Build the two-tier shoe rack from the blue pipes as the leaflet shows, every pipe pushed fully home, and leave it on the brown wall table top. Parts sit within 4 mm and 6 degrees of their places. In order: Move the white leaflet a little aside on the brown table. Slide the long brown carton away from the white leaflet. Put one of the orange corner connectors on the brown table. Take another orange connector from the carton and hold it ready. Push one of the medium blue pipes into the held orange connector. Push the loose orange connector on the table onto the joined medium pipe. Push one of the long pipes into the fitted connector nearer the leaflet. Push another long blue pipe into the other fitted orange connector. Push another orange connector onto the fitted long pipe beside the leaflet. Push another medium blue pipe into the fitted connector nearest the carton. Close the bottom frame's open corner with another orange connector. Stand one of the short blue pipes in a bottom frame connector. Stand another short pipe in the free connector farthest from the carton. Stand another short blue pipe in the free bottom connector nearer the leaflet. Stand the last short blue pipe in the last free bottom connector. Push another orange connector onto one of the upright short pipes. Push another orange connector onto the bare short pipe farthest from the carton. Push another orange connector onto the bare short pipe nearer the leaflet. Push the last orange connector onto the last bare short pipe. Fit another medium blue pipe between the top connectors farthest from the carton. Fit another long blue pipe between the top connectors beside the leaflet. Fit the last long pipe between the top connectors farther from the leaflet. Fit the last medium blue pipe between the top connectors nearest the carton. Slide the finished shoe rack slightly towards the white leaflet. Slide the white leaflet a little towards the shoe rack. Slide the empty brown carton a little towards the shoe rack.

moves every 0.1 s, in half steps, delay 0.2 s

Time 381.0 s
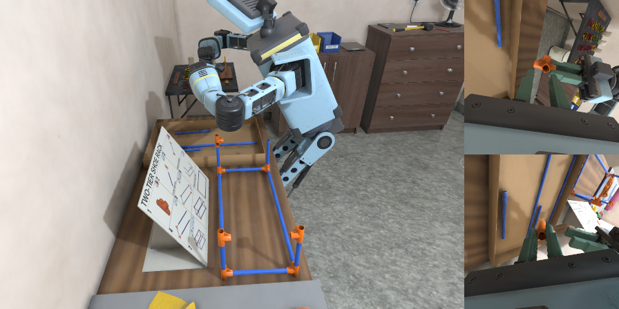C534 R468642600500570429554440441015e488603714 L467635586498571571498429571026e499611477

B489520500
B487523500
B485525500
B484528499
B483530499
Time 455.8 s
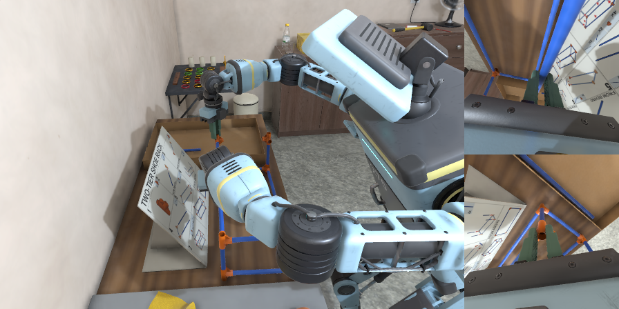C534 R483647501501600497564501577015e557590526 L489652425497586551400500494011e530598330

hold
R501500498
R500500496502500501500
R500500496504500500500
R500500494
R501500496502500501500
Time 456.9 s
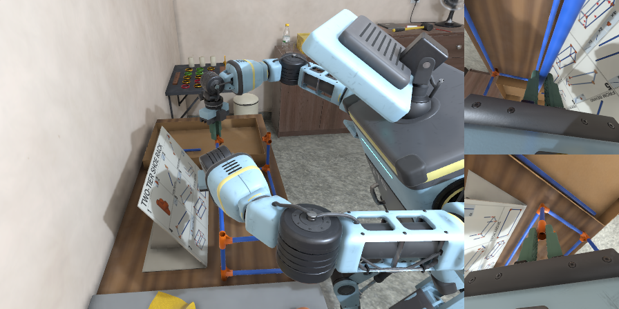C534 R483647500501600500566500575015e556590525 L489652425497586551400500494011e530598331

L500500506
L500500506
L500500506
hold
L499500504
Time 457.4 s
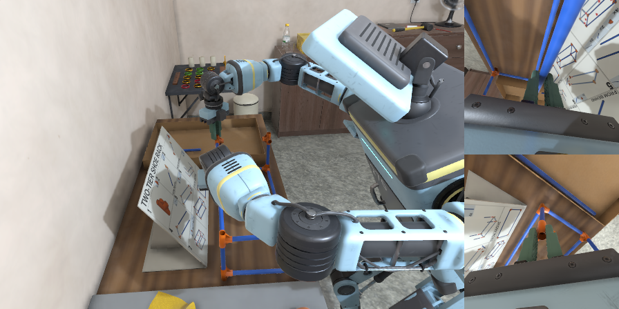C534 R483647500501600500566500575015e556590525 L489652426497586551400500494011e530598332

hold
hold
hold
R497498497 L502500501
R497496497498500499510 L503500499500500500511
R498496495500500500508
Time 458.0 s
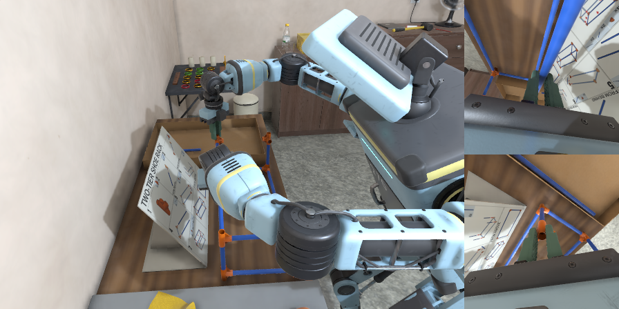C534 R483647500501600500566499575015e556590525 L489652427497586551400500494011e530598332

R499498497500500500500
R500500500 L500500500
R499498502500500500517 L500498500
R499480504500502500500 L500484500
R499470508500510500500 L500468500
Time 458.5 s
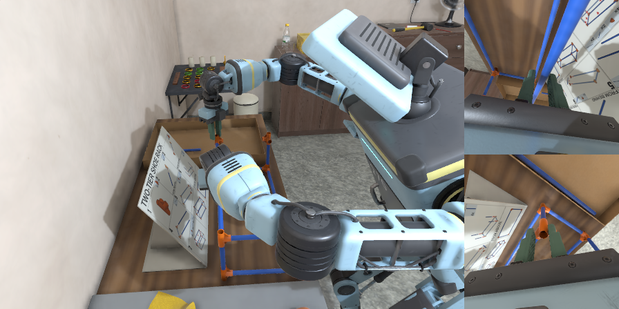C534 R483647500501600500566499575023e556590525 L489652427497586551400500494022e530598332

R494504526500528500500 L500462500
R490552543500544500500 L500468500
R488580553500554500500 L499482502
R487584557500558500500
R488584558499558502500
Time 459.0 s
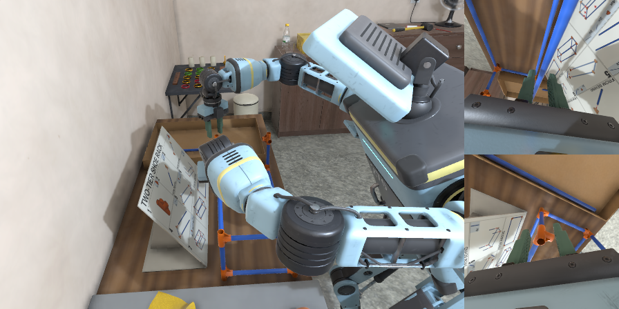C534 R481651506501600500582499557040e556593525 L489644427497586551400500494022e530594332

R488582553501556503500e495526496 L501500498
R491578546502548501500
R491570533502536501500
R495562518500520500500
R497548507
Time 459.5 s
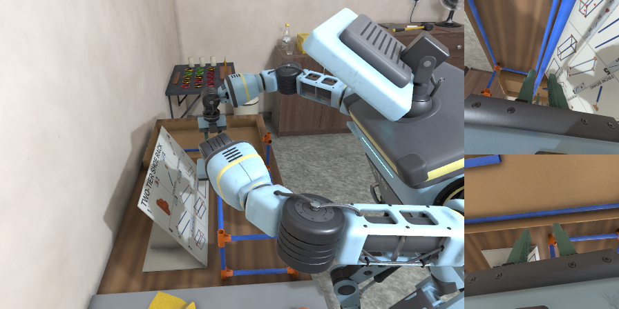C534 R478671520500600500599500513040e554600524 L489644427497586551400500494022e530593332

R499528502
hold
hold
hold
R479504498
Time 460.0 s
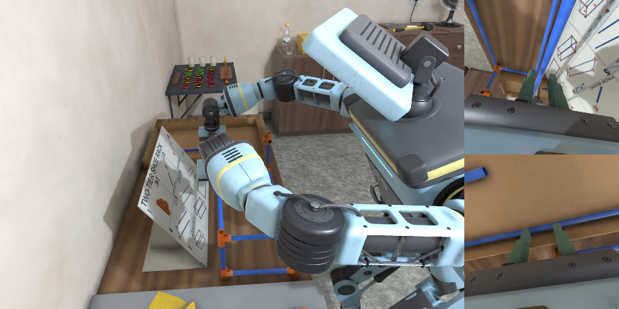C534 R478682522500600500600500504040e552605522 L489644426497586551400500494022e530594332

R458506497502500501500
R453512493
R461516491
R478524491
R492528493
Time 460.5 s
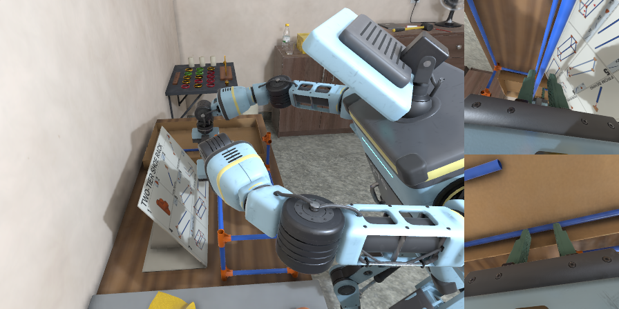C534 R469684521500600500600500504040e543609512 L489644426497586551400500494022e530594332

R498524495
R499518497
R500510500
R500508504
R501504509
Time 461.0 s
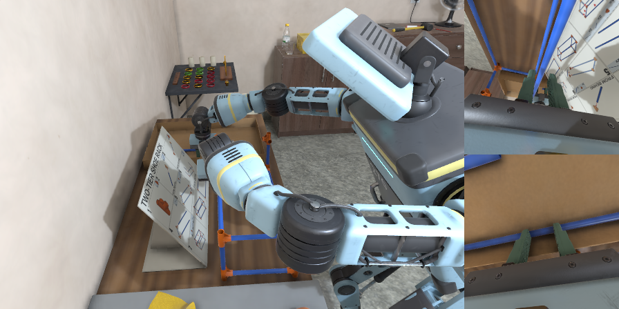C534 R468690519500600500600500504040e541613509 L489644426497586551400500494022e530594332

R501500509
R499494502
R500490494
R499498491
R500508496
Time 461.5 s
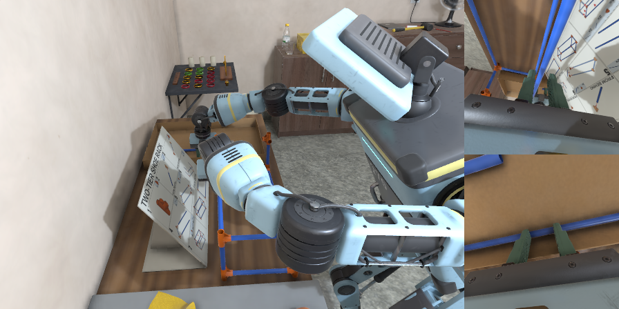C534 R468689520500600500600500504040e541613508 L489644427497586551400500494022e530594332

R500512500
R500508504
R499508508
R499508513
R500506517
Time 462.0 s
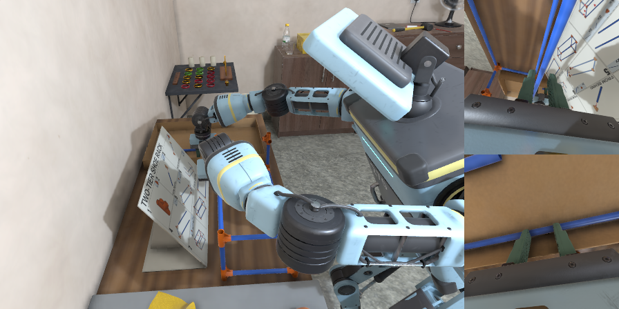C534 R468690520500600500600500504041e541614508 L489644426497586551400500494022e530594332

R500504517
R500496511
R500488500
R500490489
R501502481
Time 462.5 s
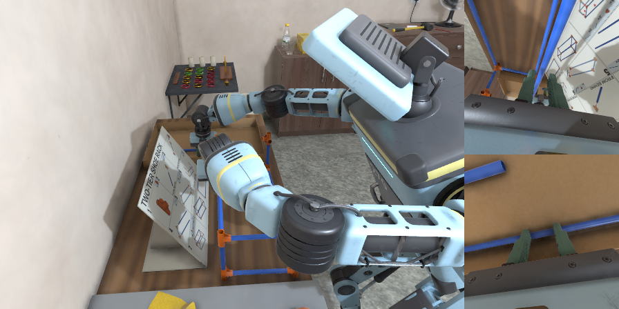C534 R468688523500600500600500504040e541613508 L489644427497586551400500494022e530594332

R499510485
R500512496
R500510504
R500508511
R499508514
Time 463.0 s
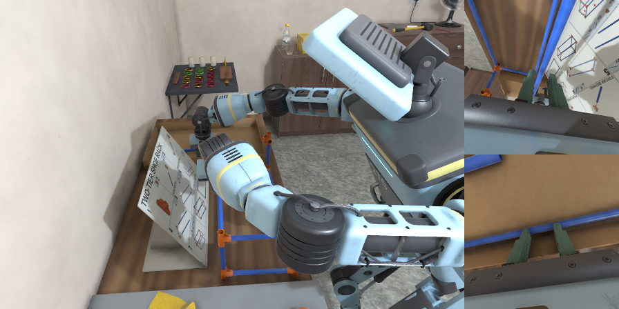C534 R468690520500600500600500504040e541613508 L489644426497586551400500494022e530594332

R499508514
R500508517
R500508517
R500508517
R500506517
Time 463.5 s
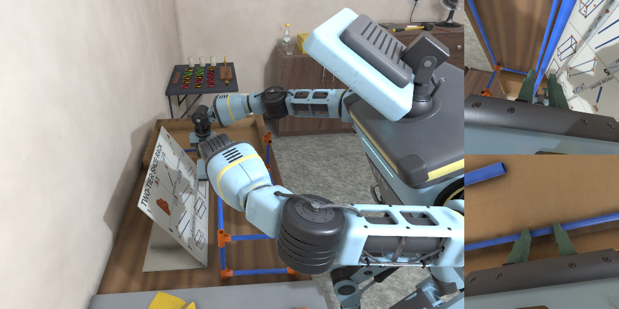C534 R468690524500600500600500504040e540615506 L489644426497586551400500494022e530594332

R499496513
R499488508
R499488504
hold
hold
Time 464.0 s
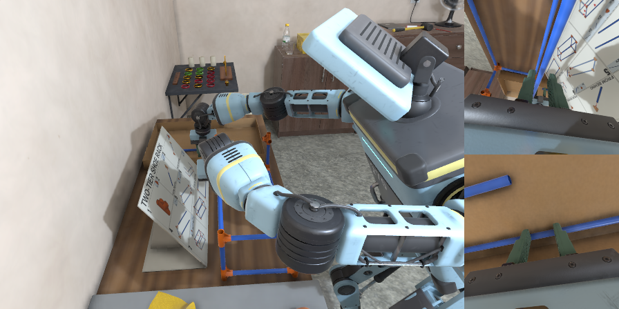C534 R467688527500600500600500504040e539615505 L489644427497586551400500494022e530594332

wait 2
R502478501499504502500
R502458501500512504479
R506458500498532512500
R512470496495552518500
R516480498492562521500e559464570
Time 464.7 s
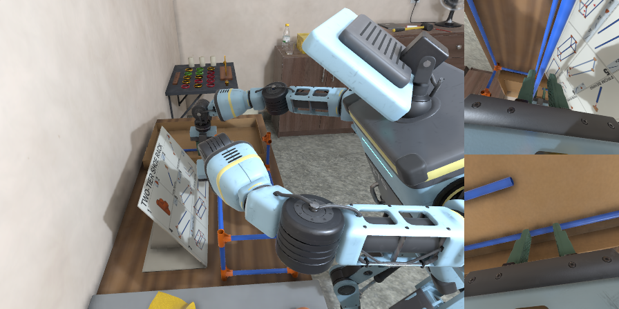C534 R468682527497600501600503497025e545609514 L489644427497586551400500494022e530594332

R514488497489564522500
R514490497486564520500
R514490497484562519500
R515490499482562519500
R515490499479562520500
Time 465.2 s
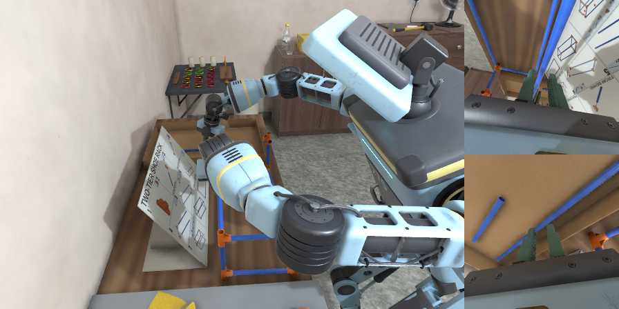C534 R472677526478597499579518441019e560602529 L489644426497586551400500494022e530594332

R514490497477560521500
R514492497475560520500
R513496499473558520500
R513502499472554517500
R511518498478540513500
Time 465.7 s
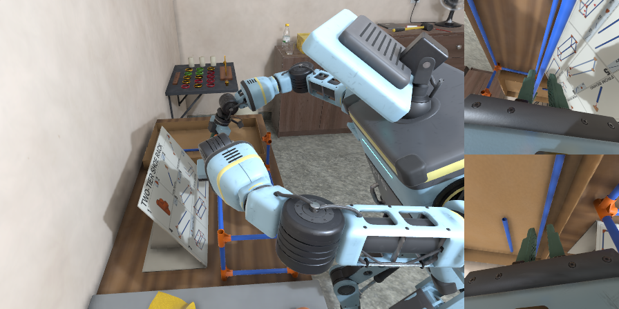C534 R476675526458591499530512405019e573603537 L489644427497586551400500494022e530594332

R505530498488522508500
R503524499495510502500
hold
R500502500
hold
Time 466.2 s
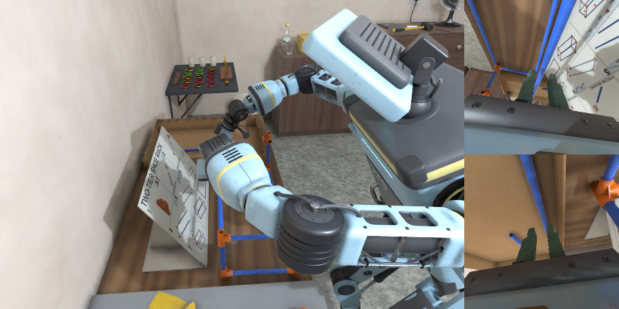C534 R478679525450587498503500400019e576605539 L489644427497586551400500494022e530594332

hold
hold
R498524495499498502500e489502496
R497546492e484504492
R496546494500498500500
R499536497
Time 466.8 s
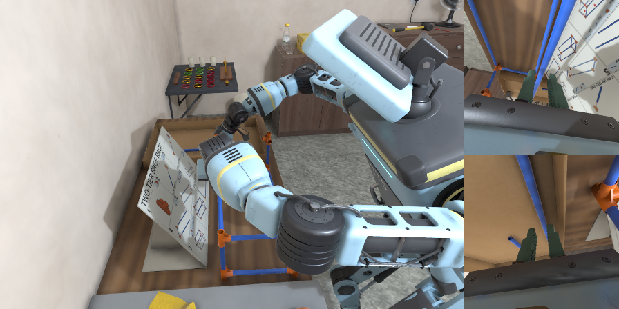C534 R477685524450586497505500400019e574605538 L489644426497586551400500494022e530594332

R501532498
R499528502
R500518500
hold
R503510499501500498481
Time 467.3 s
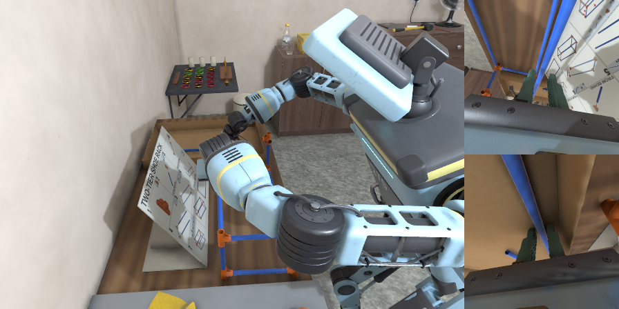C534 R477691524449586497505500400019e572608537 L489644426497586551400500494022e530594332

hold
hold
R502510501
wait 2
R502488501 L519498484495492496500
R502464501 L542494465488484491500
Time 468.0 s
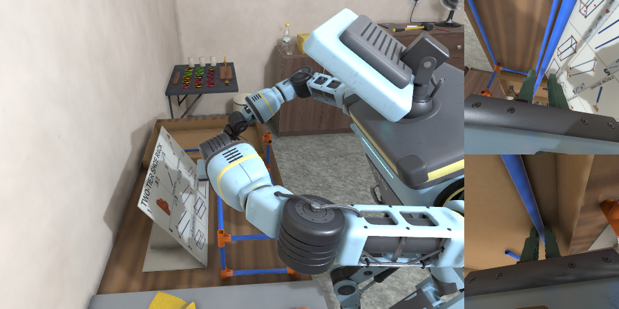C534 R477691524449586498505500400011e572608537 L489644426497586551400500494022e530594332

R500442500 L558488450484478487500
R503436499 L571488439481474484500
R501432498 L576488437480470486500
R498426499 L576488437480470486500
R498410499 L576488437479470488500e524448464
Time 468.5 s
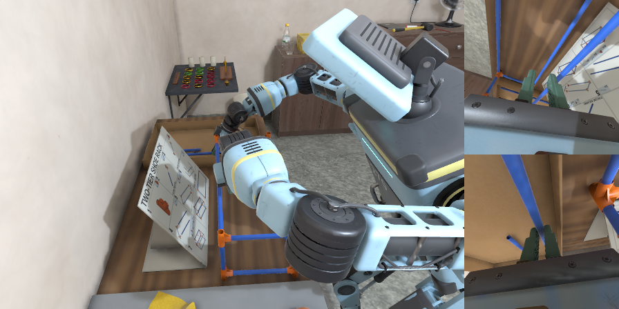C534 R477677524450587498505500400011e576604539 L505642413497593537404508472022e533583320

R500398500e519472507 L575488435479470488500e527446470
R500394500e513472505 L577488435478470489500
R500394500e509478504 L577488435478468491500
R502394501e505478498 L574488436478468491500
R504394500500498500500e503476499 L574486436478470491500
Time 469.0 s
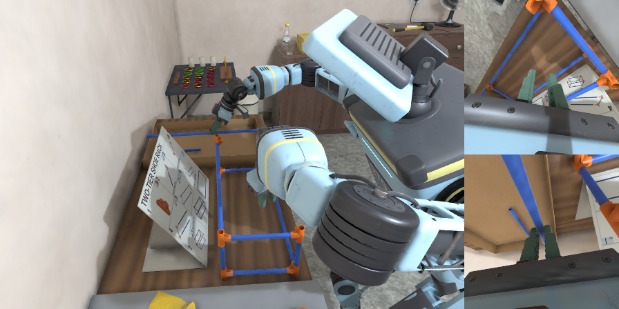C534 R477650524450587498505500400011e580597540 L526638395498598518418508443022e541569311

R522400498501490496500e510480502 L571492439479470494500
R546412498505480493500e521486506 L561500448482474497500
R575436501506468490500e540500513 L540518468488484498500
R596464501507458488500e556512517 L518532488
R606488498508452486500 L503526497
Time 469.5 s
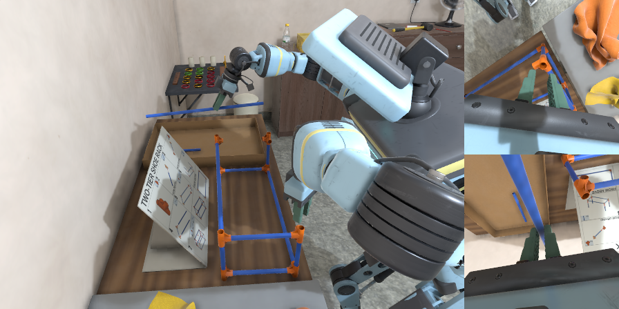C534 R484626524453588495516503401011e583593541 L542637381499600501434500425022e547560307

R612500494508450486500
R612504481505444487500
R607502467502438488500
R593502444501436487500
R575504424498434489500
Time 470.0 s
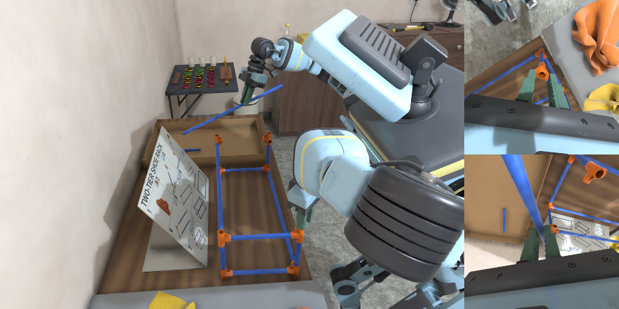C534 R517623520472594480565504424011e603600546 L543641380500600500435500424022e546561307

R552502404495436492500
R533502393493440495500
R520502388491444496500
R510500386488448498500
R505500386487450501500
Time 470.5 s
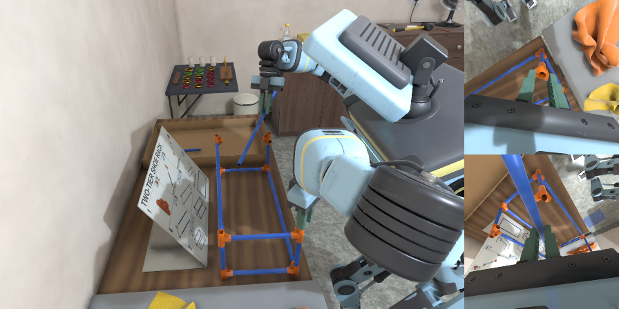C534 R530623497492594468595497468011e601600546 L543641380500600500435500424022e546561307

R505502386484450502500e441470481
R507508387484452502500e439472481
R507518393484456502500
R505548414484464502500
R502576441489476502500
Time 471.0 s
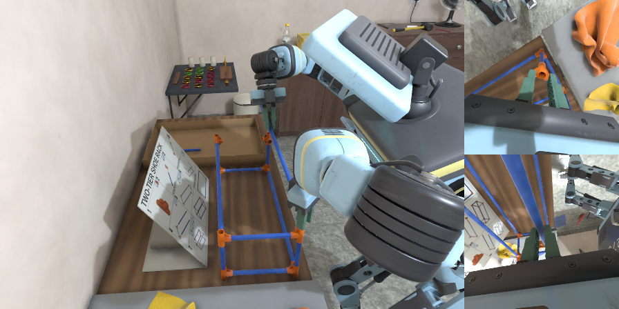C534 R532625464511589456598498519011e582592540 L543641380500600500435500424022e546561307

R501588470493488502500
R501586492
R500574500
R500558500
R500532500e498504499 L500500500
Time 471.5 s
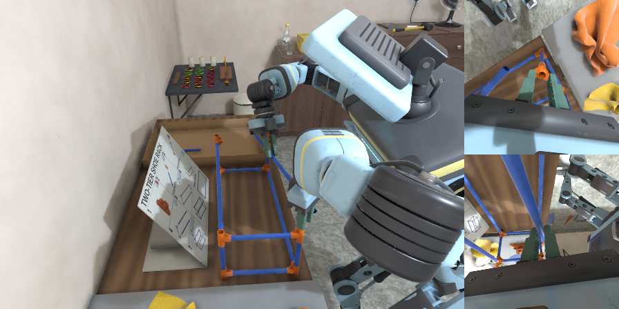C534 R533646456516586452595500531011e577597539 L543641380500600500435500424022e546561307

R500510500e500494500
hold
hold
L498516499500498500500
R496500499 L496530499
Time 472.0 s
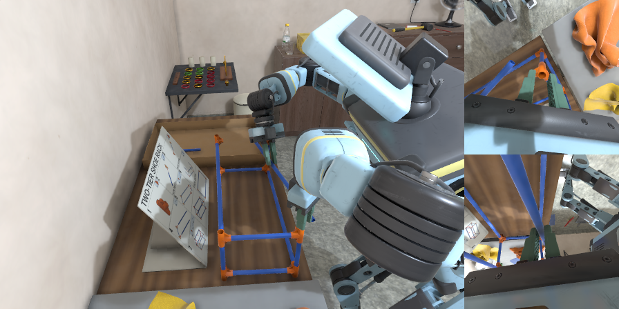C534 R533650456515586452595500531011e577597539 L543641380500600500435500424022e546561307

R474500494 L496530499
R452500490 L498522499
R449506487 L500512500
R459512489
R476508495
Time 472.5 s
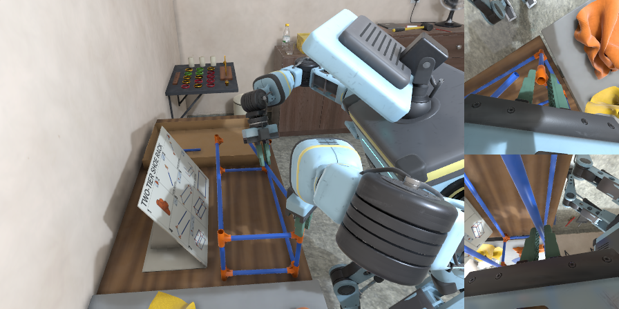C534 R525650454516586452595500531011e570597536 L542647380500600500435500424022e544564308

L500500500
hold
L500500500498500499478
hold
L500500500500500500500
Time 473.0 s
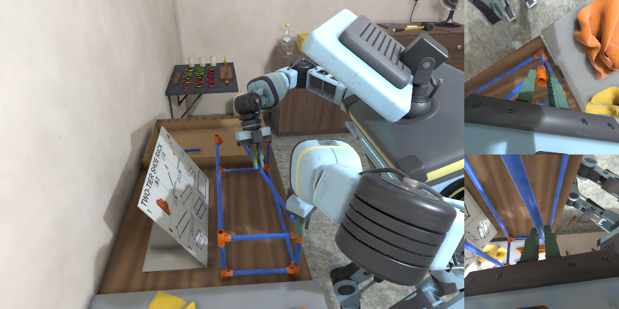C534 R522651454515586452595500531011e568597535 L543647380500600500435500424016e544564308

hold
hold
hold
R500500494497500501500 L500500500500502500500
R502500488 L500500500502506501500
R502500488498500499500
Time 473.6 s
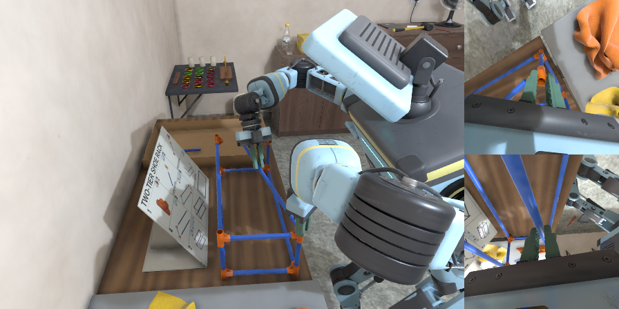C534 R522651453515586452595501531011e568597535 L543647380500600500435500424015e544564308

R501500492
R500500494
R500500494
R500498496
R496498499
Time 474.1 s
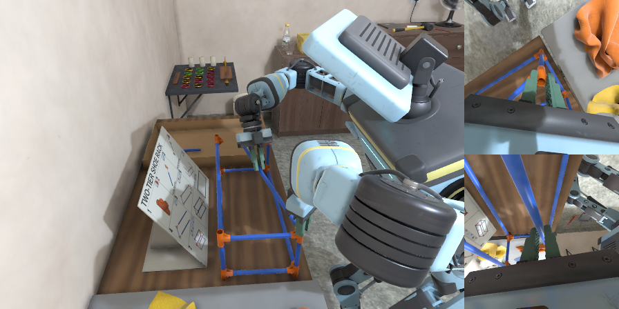C534 R522651451515586451595500530011e567597534 L543647380500600500433500426015e544565307

R494500500
R498500499
R514500503500508500500 L500500500500498500500
R530500505500514500500
R538500506500518500500 L502500501500496500500
